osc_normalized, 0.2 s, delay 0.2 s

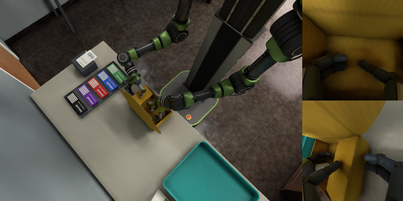R 491 -153 860, 45 57 -69, 28 -82 -49, 50, tips 0 -35 131, 12 33 132, -12 33 132. L 488 -12 809, 48 -2 -88, -5 -100 -1, 26, tips 0 22 130, 12 -21 130, -12 -20 129. Base. Camera 712 186 1943, -24 -23 -94, -72 69 2

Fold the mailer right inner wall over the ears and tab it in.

[0.000, 0.000, 0.000, 0.000, 0.000, 0.000, 0.21, 0.000, 0.000, 0.000, 0.000, 0.000, 0.000, 0.000, 0.000, 0.000, 0.000, 0.000, 0.000, 0.000, 0.000, 0.000, 0.52, 0.000, 0.000, 0.000, 0.000, 0.000, 0.000, 0.000, -0.006, -0.002, 0.000, 0.000, 0.000]
